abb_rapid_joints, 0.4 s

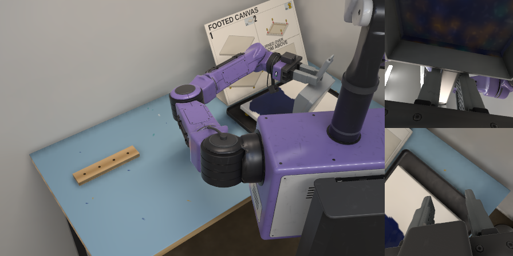R joints 159 23 4 114 -55 -22 59, 569 -294 171, 54 0 -84, -17 -98 -10, 48. L joints 77 17 98 69 22 -101 -61, 436 -86 246, -70 -71 7, 71 -70 0, 25. Torso joints 745. Base. Camera -577 367 1005, 74 -6 -68, -9 -100 -1
T_ROB_R: MoveAbsJ [158.6,22.7,3.9,114.4,-54.7,-22.0,59.3], vmax, fine, tool0;
T_ROB_R: g_MoveTo 48.4;
T_ROB_L: MoveAbsJ [76.5,17.2,97.5,68.9,22.0,-100.6,-61.1], vmax, fine, tool0;
T_ROB_L: g_MoveTo 25.0;
Set_torso [744.5];
Set_base [0.0,0.0,0.0];

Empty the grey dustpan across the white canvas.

T_ROB_L: MoveAbsJ [71.8,16.7,99.9,65.5,29.5,-105.8,-60.4], vmax, fine, tool0;
T_ROB_L: g_MoveTo 0.0;
Set_base [-0.2,0.0,0.0];
